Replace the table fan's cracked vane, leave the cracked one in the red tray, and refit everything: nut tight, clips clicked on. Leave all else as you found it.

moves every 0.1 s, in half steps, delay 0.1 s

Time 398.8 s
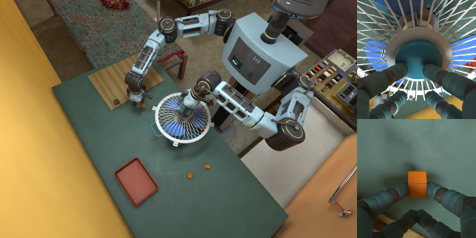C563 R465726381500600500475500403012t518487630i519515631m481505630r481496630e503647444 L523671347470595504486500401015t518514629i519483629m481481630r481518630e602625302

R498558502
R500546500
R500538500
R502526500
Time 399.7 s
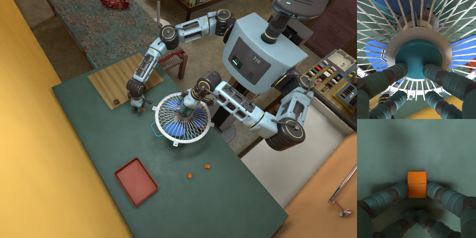C563 R465739381500600500475499403012t518487630i519515630m481505630r481495630e505654440 L523671347470595504486500401015t518514629i519483629m481481630r481518630e602625302

Rt500498500i500502500m500502500r500498500
Rt500496500i500504500m500504500r500496500
Rt500493500i500507500m500513500r500488500
Rt500492500i500508500m500513500r500487500
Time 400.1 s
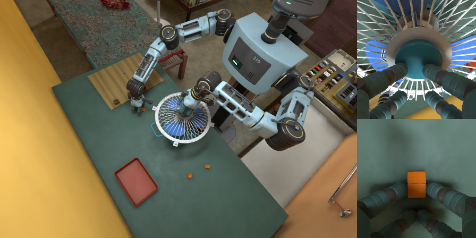C563 R465739382499600500475500403018t518483630i519517630m481507630r481492630e505654440 L523671347470595504486500401015t518514629i519483629m481481630r481518630e602625302

R502504500t500491501i500509501m500514501r500486501
Rt500492501i500508501m500511501r500488501
R502496500t500498501i500501501m500507501r500493501
R502484500t500505499i500492498m500493498r500507498
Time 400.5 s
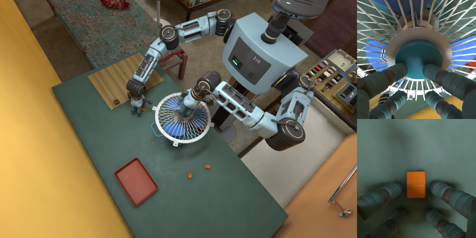C563 R465739381499600500475500403032t518476630i519524630m481520631r481479630e505654440 L523671347470595505486500401015t518514629i519483629m481481630r481518630e602625302

R502468500500502500500t500516495i500475492m500476491r500525491
R502452500500504500500t500526489i500462480m500461479r500539479
R506432499500512500500t500519491i500471484m500471483r500529483
R512408501500524500500t500502500i500496498m500493496r500507496e485452528
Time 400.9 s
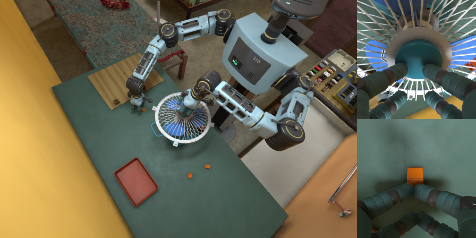C563 R465733382499600500474500404000t518492625i519502623m481505626r481495626e504652442 L523671347470595505486500401015t518514629i519483629m481481630r481518630e602625302

R518386500500536500500t500489505i500515507m500511504r500489504e485440532
R522372500500546498500t500486505i500521508m500518505r500482505
R524364499502550498500t500488504
R524362499502552498500r500489503
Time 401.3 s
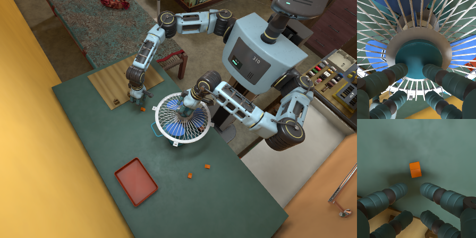C563 R468713382499600499453499412018t518481630i519515629m481516629r481484629e502643448 L523671347470595505486500401015t518514629i519483629m481481630r481518630e602625302

R528364501502554498500m500505501
R536366502500558498500e500444518
R557378502500562498500
R581394503502564500500
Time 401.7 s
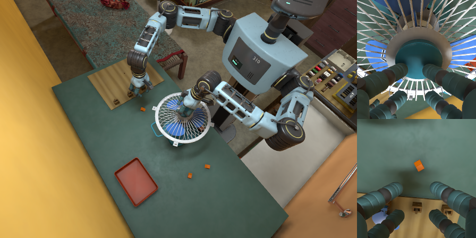C563 R473689382499600499427499432029t518477631i519523631m481523631r481477631e501633453 L523671347470595505486500401015t518514629i519483629m481481630r481518630e602625302

R605422505502564500500
R623450507502562498500
R634474508500560498500e505484524
R638488507502556498500e504486516
